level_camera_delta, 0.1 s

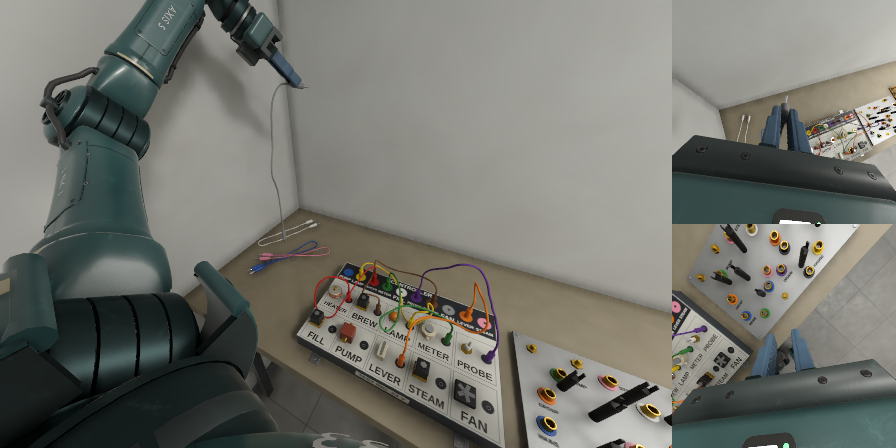R 381 349 9, 23 97 12, 44 1 -90, 22. L -97 16 605, 60 71 37, 53 0 -85, 11. Base. Head 40 34. Camera 536, 0 56 83, 100 0 0

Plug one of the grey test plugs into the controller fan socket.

R500500500 L500500500500500500489 B500500500
